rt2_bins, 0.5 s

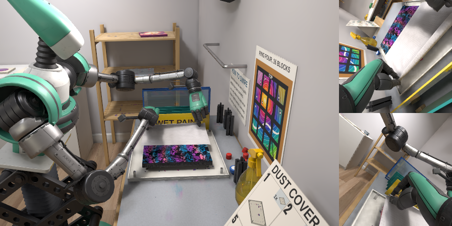R 391 206 79, 0 50 -87, 1 87 50, 0, tips 15 30 125, 18 43 123, 6 45 63, -10 43 56, -22 42 51. L 625 204 80, 28 7 -96, 10 99 10, 0, tips 16 -41 126, 18 -55 127, 6 -45 62, -10 -43 56, -22 -42 51. Base. Camera 443 -943 613, 4 92 -39, 100 -5 -2

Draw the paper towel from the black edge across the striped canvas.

0 128 149 148 142 132 129 255 128 128 128 128 128 128 128 128 128 128 128 128 128 128 128 128 149 145 135 130 128 255 128 128 128 128 128 128 128 128 128 128 128 128 128 128 128 128 128 128
